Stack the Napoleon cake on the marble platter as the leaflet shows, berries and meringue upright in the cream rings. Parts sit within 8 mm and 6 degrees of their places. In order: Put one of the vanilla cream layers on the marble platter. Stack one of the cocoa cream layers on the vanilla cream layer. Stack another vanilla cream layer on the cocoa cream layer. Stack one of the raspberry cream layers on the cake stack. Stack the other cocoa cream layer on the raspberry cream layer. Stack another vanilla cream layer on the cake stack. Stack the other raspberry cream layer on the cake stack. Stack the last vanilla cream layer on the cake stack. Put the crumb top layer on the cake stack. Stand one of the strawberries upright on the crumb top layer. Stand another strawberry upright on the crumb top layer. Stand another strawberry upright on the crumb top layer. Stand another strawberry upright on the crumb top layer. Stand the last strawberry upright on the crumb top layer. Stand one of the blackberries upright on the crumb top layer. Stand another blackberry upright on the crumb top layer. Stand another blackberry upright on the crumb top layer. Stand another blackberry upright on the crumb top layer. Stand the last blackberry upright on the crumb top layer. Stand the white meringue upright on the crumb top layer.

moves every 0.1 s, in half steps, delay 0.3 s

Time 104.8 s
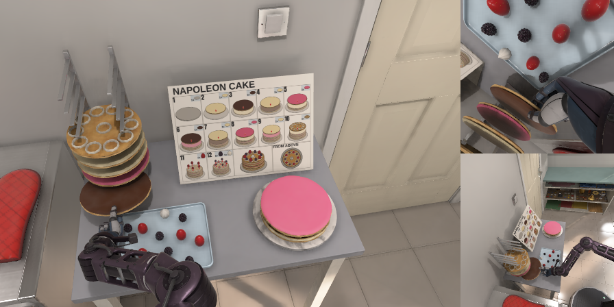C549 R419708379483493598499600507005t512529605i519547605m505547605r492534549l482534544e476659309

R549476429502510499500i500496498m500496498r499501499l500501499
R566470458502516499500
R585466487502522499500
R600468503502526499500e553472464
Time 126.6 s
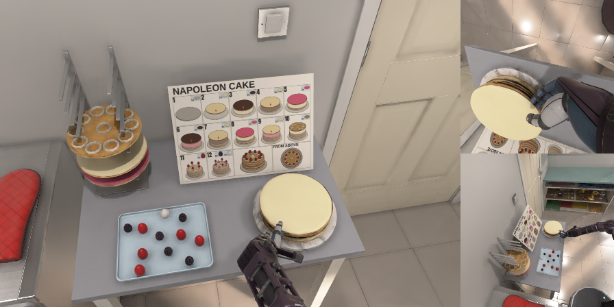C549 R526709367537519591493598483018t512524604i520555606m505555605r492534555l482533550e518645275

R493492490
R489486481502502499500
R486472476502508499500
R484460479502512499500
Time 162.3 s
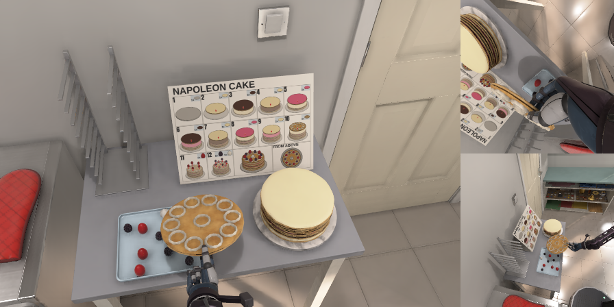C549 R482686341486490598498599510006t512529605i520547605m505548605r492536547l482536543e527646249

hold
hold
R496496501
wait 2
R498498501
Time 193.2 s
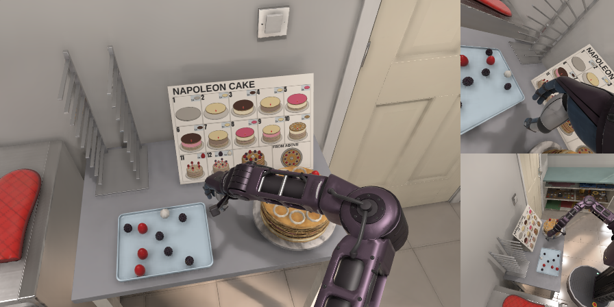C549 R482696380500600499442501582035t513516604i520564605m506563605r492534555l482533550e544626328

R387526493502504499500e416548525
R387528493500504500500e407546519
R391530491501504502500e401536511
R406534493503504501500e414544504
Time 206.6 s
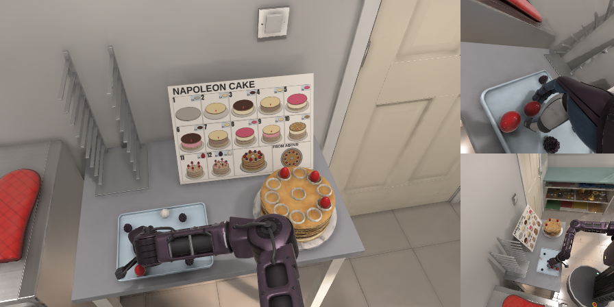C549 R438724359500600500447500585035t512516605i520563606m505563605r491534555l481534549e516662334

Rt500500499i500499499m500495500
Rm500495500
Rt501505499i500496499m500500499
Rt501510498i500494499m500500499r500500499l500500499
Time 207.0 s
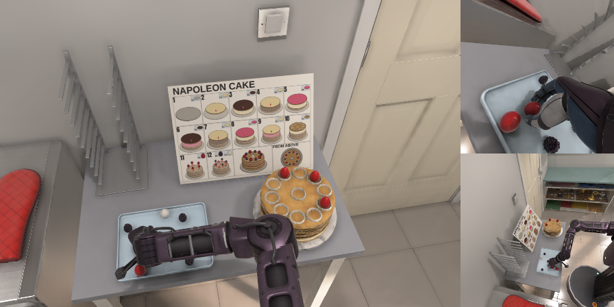C549 R438724359500600500447500585022t512522605i520557606m505556605r491534555l482533550e516662334

R499498498t501509499i500495500r500500498l500500498
R499488498m500498500r500500497
R499472498t501506499l500500498e501474504
R504450499r500501498
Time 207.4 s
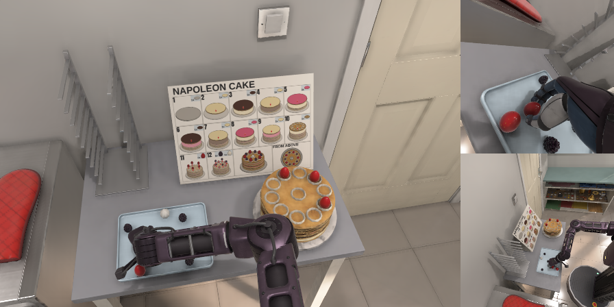C549 R438724359500600500447500585021t512522604i520556605m505556605r491533555l482533549e516662334

R513432501
R538438503
R565452507
R590464512
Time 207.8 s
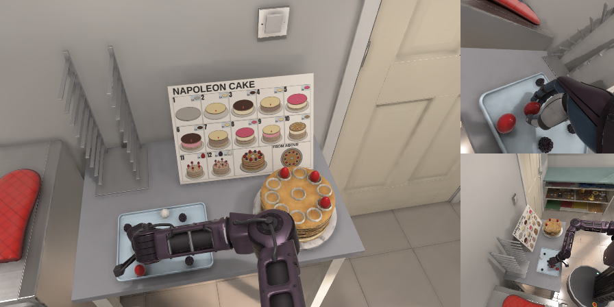C549 R438718360500600500447500585021t512523605i521556606m505556606r491534552l482533547e517658335

R601468514e599468482
R608472514e599466475
R605474514
R605474514
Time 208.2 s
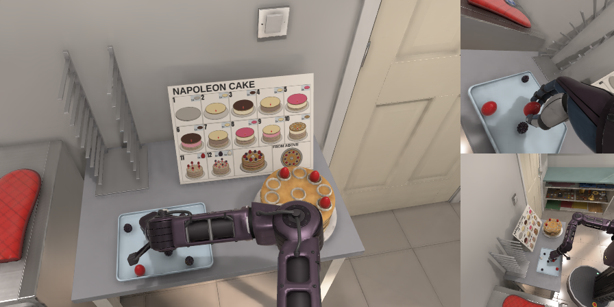C549 R453707362500600500447500585021t512523605i521556606m505556606r491534552l482533547e535649333

R605472514
R608472514
R607472513e580474444
R605474514
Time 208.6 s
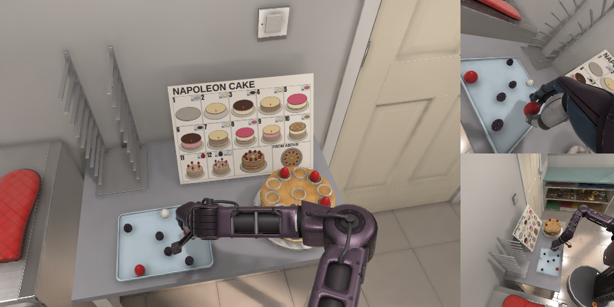C549 R472702364500600500447500585021t512523605i521556606m505556606r491534552l482533547e550645328

R607476516
R607480516
R609480516
R608486514
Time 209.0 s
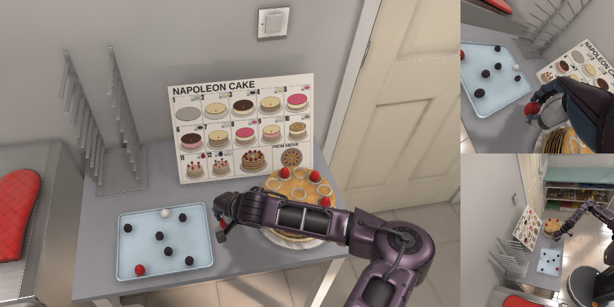C549 R495697367500600500447500585021t512523605i521556606m505556606r491534552l482533547e567640316

R607492516
R601498514
R590504512
R563506508
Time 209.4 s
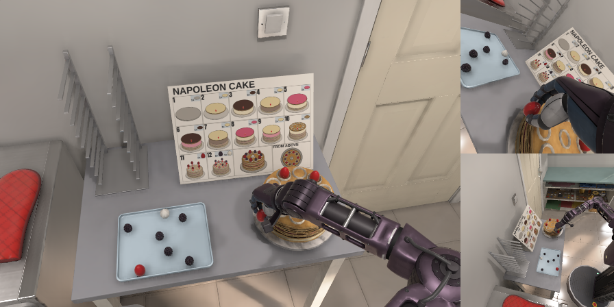C549 R518693370500600500447500585021t512523605i521556606m505556606r491534552l482533547e578640304

R537506504
R516504502
R504502499502502499500
hold
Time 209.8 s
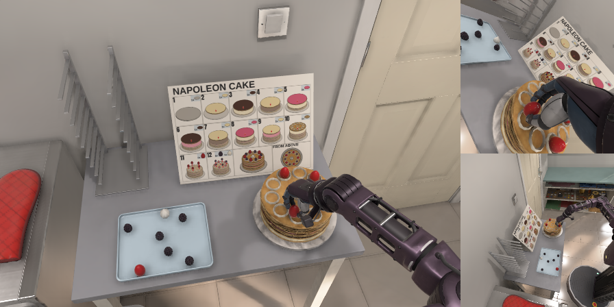C549 R536694373499600500447500585021t512523605i521556606m505556606r491534552l482533547e582641297

hold
hold
hold
R496498501
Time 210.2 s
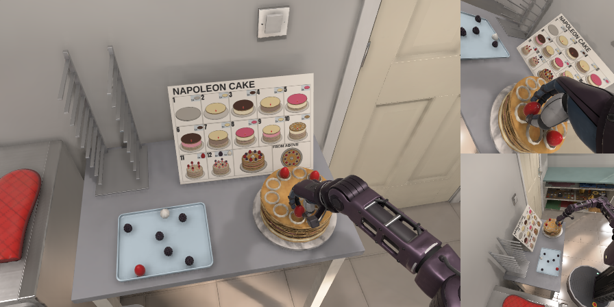C549 R539694373500600501448499585021t512523605i521556606m505556606r491534552l482533547e583642296

hold
R496498498
hold
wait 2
R497506499e500512500
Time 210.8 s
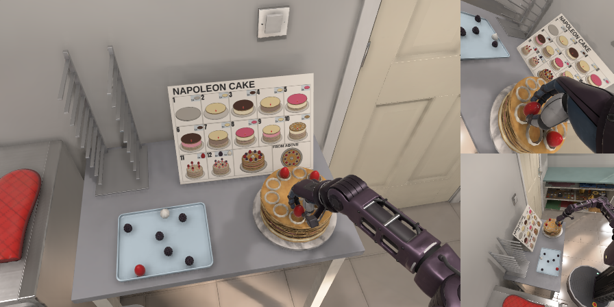C549 R538694373500600501448500585021t512523605i521556606m505556606r491534552l482533547e583642296

R497514499
R498520497
R498520497
R498518497
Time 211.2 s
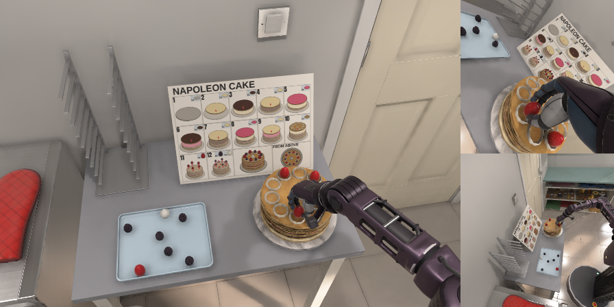C549 R538696373500600500448500585021t512523605i521556606m505556606r491534552l482533547e583644296

R497512499t501504499i499496499m500499499r500500499
Rt500501500i500499500m500499500r500500499
R499502498t500499500i500501500m500501500r500500501
Rt500497500i500503500m500503500r500500501
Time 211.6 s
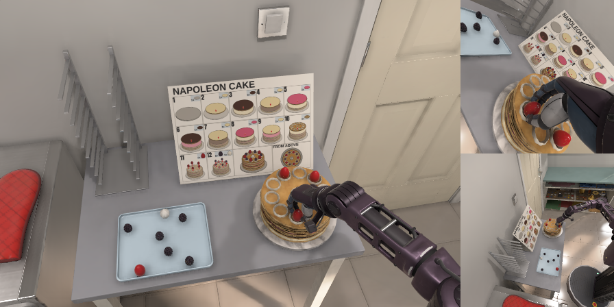C549 R538699373500600501448499585021t512523605i521556606m505556605r491534551l482533547e583645296

Rt500495500i500505500m500505500
Ri500505499m500505500r500500501l500500501
Rt500498500i500502499m500503500r500500502
Rm500501500l501499502
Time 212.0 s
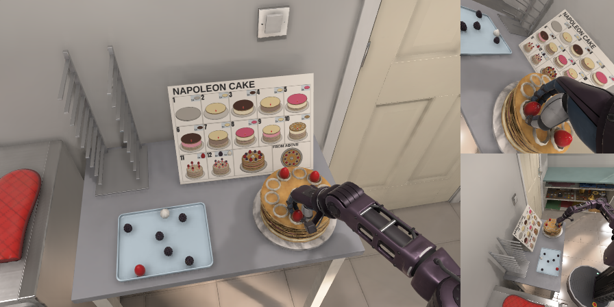C549 R538700373500600501448499585027t512519605i521560606m505559605r492534552l482533547e583645296

R497496499i499499500r500500502
R497488499l500500501
R496474498r500500501l500500501
R493458497
R484448494t501498500i500502500m500502500
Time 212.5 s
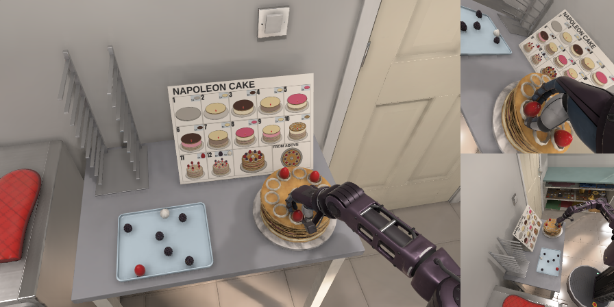C549 R538700373500600501448500585032t512517605i520562605m505562605r492534554l482532549e583645296

R461460488
R436480483
R411494478
R398500474e477488534
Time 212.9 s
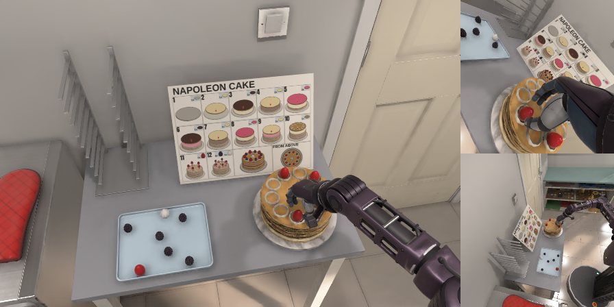C549 R536691372500600501448499585033t513516605i520562605m505563606r492534555l482532550e583642296

R393506473
R392512471498498501500
R392516471
R395520472
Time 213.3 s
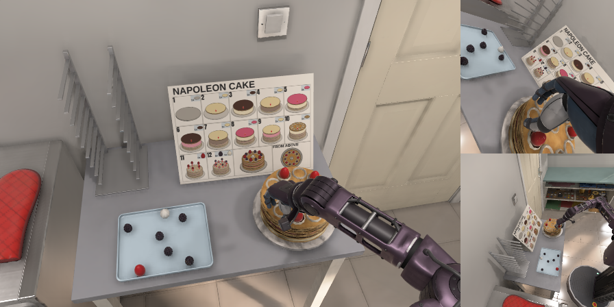C549 R521690369500600501448499585035t513515605i520563605m505564606r492534555l482532550e580641301

R395522472500500500500
R395524472
R392524471e429512559
R395524472e420514556
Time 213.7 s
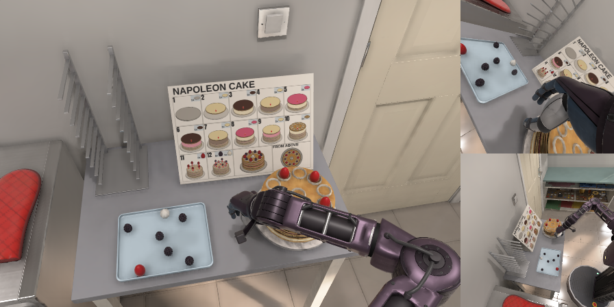C549 R499693363500600500447500585035t513515605i520563605m505564606r492534555l482532550e571641312

R397524472e415516552
R397528472
R396524473
R395524472
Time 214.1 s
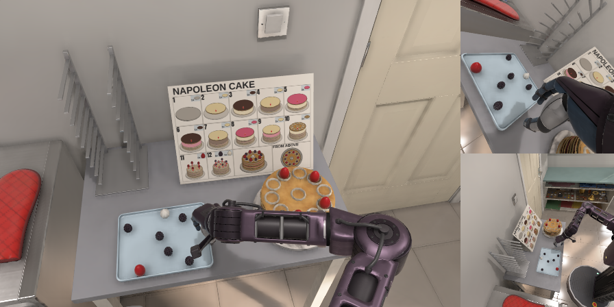C549 R478698358500600500447500585035t513515605i520563605m505564606r492534555l482532550e556644324

R395524472
R397526472e397522518
R415532477
R437540482
